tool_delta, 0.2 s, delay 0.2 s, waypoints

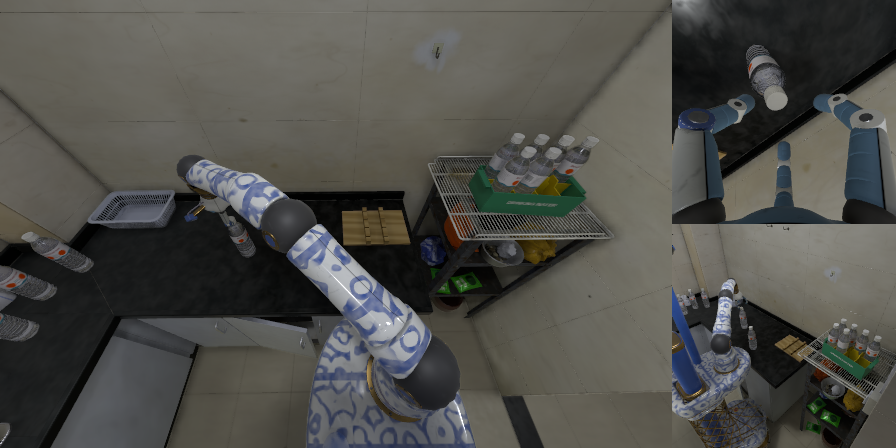R -377 583 514, -14 94 30, -40 -33 85, 75, tips 0 -46 147, 40 23 147, -39 23 147. Base. Head 0 52. Camera 850, 0 78 62, 100 0 0

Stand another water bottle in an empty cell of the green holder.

R504497508499499501501t500499500i501500500m499500500 B500501500 E499500
